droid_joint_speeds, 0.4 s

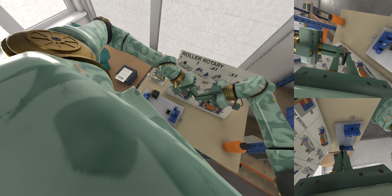R joints 56 5 -62 64 -122 96 77, 430 75 190, -33 57 -75, -86 -50 0, 5. L joints 61 56 -91 118 -135 30 -85, 414 104 205, 37 -67 -64, -33 55 -77, 22. Torso joints 495. Base. Head 50 62. Camera 66 50 664, 30 36 -88, 77 -64 0

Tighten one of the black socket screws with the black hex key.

[0.00, 0.00, 0.00, 0.00, 0.00, 0.00, 0.00, 1.00, -0.02, -0.02, 0.02, -0.01, -0.04, 0.01, 0.03, 0.80, 0.000, 0.000, 0.000, 0.000, 0.00, 0.00]
